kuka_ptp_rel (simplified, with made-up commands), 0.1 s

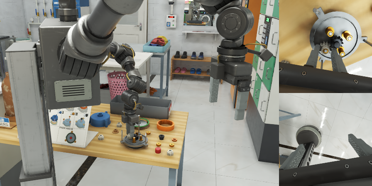R joints -19 131 19 112 -69 33 132, 416 -478 505, 0 0 -100, 0 -100 0, 110. L joints 66 38 -118 114 -56 -33 -3, 338 258 62, 0 0 -100, 28 -96 0, 30. Torso joints 894. Base. Camera 30 -1045 765, 25 91 -33, 96 -26 1

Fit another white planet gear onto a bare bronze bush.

L: PTP_REL {A1 1.45, A2 -0.14, A3 0.06, A4 1.53, A5 -2.02, A6 0.87, A7 1.28}
